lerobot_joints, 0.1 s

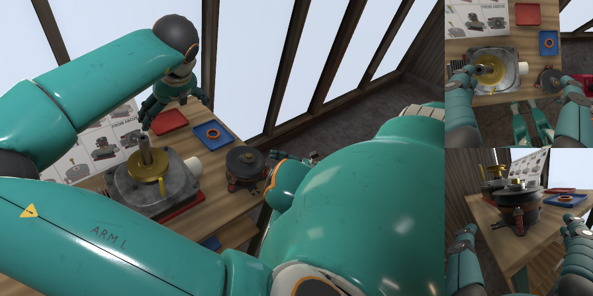R joints -8 74 -51 114 -132 -43 -98, 277 -247 40, 74 67 -7, 67 -74 -6, 126, tips 0 -80 142, 12 79 144, -12 78 144. L joints 107 53 -69 111 -91 79 -24, 464 27 329, 36 -22 -91, -32 -94 11, 126, tips 0 80 142, 12 -79 144, -12 -79 144. Torso joints 478. Base. Camera 72 326 708, 44 -55 -71, -74 -67 7
{"right_j1.pos": -8.0, "right_j2.pos": 74.4, "right_j3.pos": -50.7, "right_j4.pos": 114.1, "right_j5.pos": -132.0, "right_j6.pos": -43.4, "right_j7.pos": -98.0, "right_grip.pos": 100, "right_thumb_x.pos": 0.0, "right_thumb_y.pos": -80.2, "right_thumb_z.pos": 142.5, "right_index_x.pos": 11.5, "right_index_y.pos": 78.6, "right_index_z.pos": 143.8, "right_middle_x.pos": -11.5, "right_middle_y.pos": 78.5, "right_middle_z.pos": 143.8, "left_j1.pos": 107.1, "left_j2.pos": 53.4, "left_j3.pos": -68.7, "left_j4.pos": 110.9, "left_j5.pos": -90.6, "left_j6.pos": 78.9, "left_j7.pos": -24.1, "left_grip.pos": 100, "left_thumb_x.pos": 0.0, "left_thumb_y.pos": 79.7, "left_thumb_z.pos": 142.4, "left_index_x.pos": 11.5, "left_index_y.pos": -79.1, "left_index_z.pos": 143.6, "left_middle_x.pos": -11.5, "left_middle_y.pos": -78.7, "left_middle_z.pos": 143.7, "t1.pos": 477.9, "forward.pos": 0.0, "left.pos": 0.0, "turn_left.pos": 0.0}

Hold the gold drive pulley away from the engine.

{"right_j1.pos": -8.0, "right_j2.pos": 74.4, "right_j3.pos": -50.6, "right_j4.pos": 114.2, "right_j5.pos": -132.0, "right_j6.pos": -43.4, "right_j7.pos": -98.1, "right_grip.pos": 100, "right_thumb_x.pos": 0.0, "right_thumb_y.pos": -80.8, "right_thumb_z.pos": 142.5, "right_index_x.pos": 11.5, "right_index_y.pos": 78.7, "right_index_z.pos": 143.7, "right_middle_x.pos": -11.5, "right_middle_y.pos": 78.6, "right_middle_z.pos": 143.5, "left_j1.pos": 103.0, "left_j2.pos": 58.9, "left_j3.pos": -67.3, "left_j4.pos": 112.5, "left_j5.pos": -91.5, "left_j6.pos": 74.9, "left_j7.pos": -37.6, "left_grip.pos": 100, "left_thumb_x.pos": 0.0, "left_thumb_y.pos": 80.6, "left_thumb_z.pos": 142.5, "left_index_x.pos": 11.5, "left_index_y.pos": -79.2, "left_index_z.pos": 143.3, "left_middle_x.pos": -11.5, "left_middle_y.pos": -78.8, "left_middle_z.pos": 143.3, "t1.pos": 477.9, "forward.pos": 0.0, "left.pos": 0.0, "turn_left.pos": 0.0}
